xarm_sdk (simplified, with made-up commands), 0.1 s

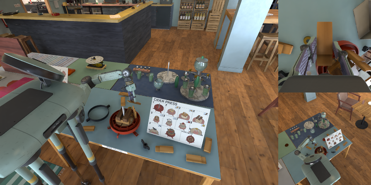R 612 -279 121, -23 -26 -94, -54 -77 34, 41. Base. Camera -268 -670 952, 73 28 -62, 33 -94 -4
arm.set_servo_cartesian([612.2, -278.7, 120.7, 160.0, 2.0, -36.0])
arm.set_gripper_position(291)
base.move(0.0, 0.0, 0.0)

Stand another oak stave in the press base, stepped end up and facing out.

arm.set_servo_cartesian([601.0, -270.5, 132.1, 159.5, 9.6, -30.7])
arm.set_gripper_position(227)
base.move(-0.1, -0.2, 0.0)
